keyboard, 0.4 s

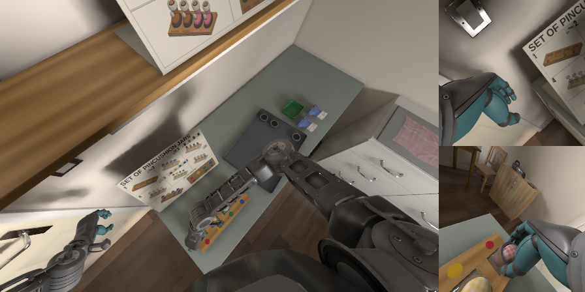R -95 784 -142, 0 100 0, -41 0 -91, 52, tips 15 12 125, 24 78 126, 6 79 126, -10 40 66. L -450 663 -69, -2 100 0, 58 1 -82, 29, tips 15 -25 124, 24 -69 125, 6 -69 126, -10 -40 66. Base. Head -19 69. Camera 872, 0 93 36, 100 0 0

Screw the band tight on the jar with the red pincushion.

R> a2 e35 x17 thumb 1 13 -2 index -1 -4 -1 middle 0 -5 -2 ring 0 0 -3
